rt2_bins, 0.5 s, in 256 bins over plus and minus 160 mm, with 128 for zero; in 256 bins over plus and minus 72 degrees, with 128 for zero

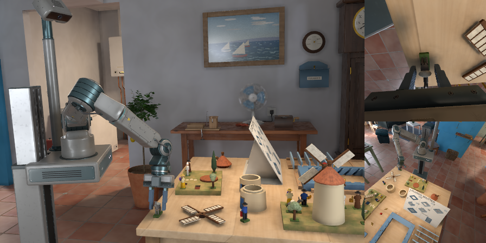R 412 -270 834, -10 -28 -95, 96 -29 -1, 40. Base. Camera 479 -1531 1347, 3 99 -15, 100 -4 -4

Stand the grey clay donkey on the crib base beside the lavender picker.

0 128 128 127 128 128 128 255 128 128 128
